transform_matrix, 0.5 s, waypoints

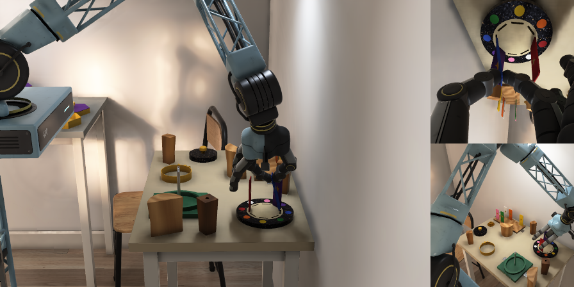R 713 -10 916, 17 43 -89, -98 19 -10, 0, tips 0 -13 175, 30 94 176, 0 8 178, -30 94 176. Camera 561 -1280 1462, 1 94 -34, 100 -1 -1
matrix: -0.130 -0.976 0.174 0.713 -0.881 0.195 0.432 -0.010 -0.455 -0.097 -0.885 0.916; gripper: 0.000; thumb: 0.000 -0.013 0.175; index: 0.030 0.094 0.176; middle: 0.000 0.008 0.178; ring: -0.030 0.094 0.176

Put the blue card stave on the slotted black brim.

matrix: -0.130 -0.976 0.174 0.715 -0.881 0.195 0.431 -0.010 -0.455 -0.097 -0.885 0.908; thumb: 0.000 -0.003 0.171; middle: 0.000 -0.007 0.170; ring: -0.030 0.095 0.176
